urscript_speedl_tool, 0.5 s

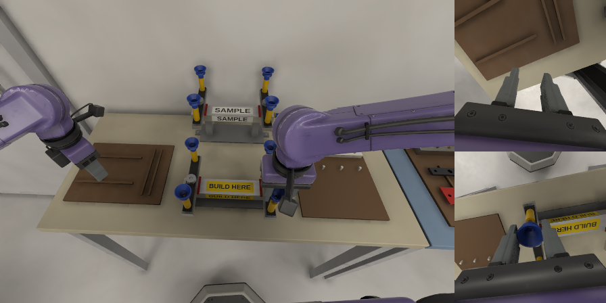R 115 451 221, 0 100 0, -100 0 4, 38. L -338 462 295, 0 100 0, 80 0 -60, 38. Base. Camera 1465, 0 79 61, 100 0 0

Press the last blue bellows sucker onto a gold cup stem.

speedl(in_tool([0.000, 0.001, 0.024, 0.00, 0.00, 0.00]), a=5) # right
rq_move(253) # right
speedl(in_tool([0.000, 0.000, 0.000, 0.00, 0.00, 0.00]), a=5) # left
rq_move(153) # left
set_base([0.000, 0.000, 0.000])
